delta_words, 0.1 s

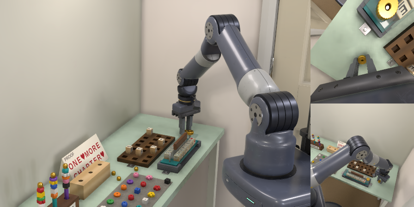R 134 818 1889, 0 100 0, -77 0 -63, 24. Base. Camera 836, 1 35 94, 100 -2 0

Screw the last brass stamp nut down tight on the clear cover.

R left 1 up 27 near 6 ccw 4 close 24 B500500500
